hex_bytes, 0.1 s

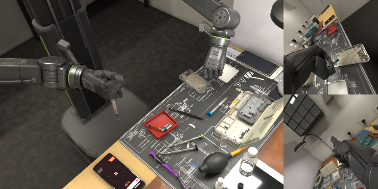R -81 476 486, 94 5 34, 34 0 -94, 0, tips 46 84 65, 19 39 47, 4 38 45, -11 35 39, -24 37 53. L 154 726 694, 0 100 0, 45 -1 89, 0, tips 15 -33 91, 16 -44 92, 5 -37 58, -8 -33 52, -18 -33 47. Base. Camera 763, -8 75 66, 99 11 0

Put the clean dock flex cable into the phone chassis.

800800800800800800FFF80080080080080080080080080080080080080080080085876F8168087FB856FFF800800800800800800800800800800800800800800800800800800
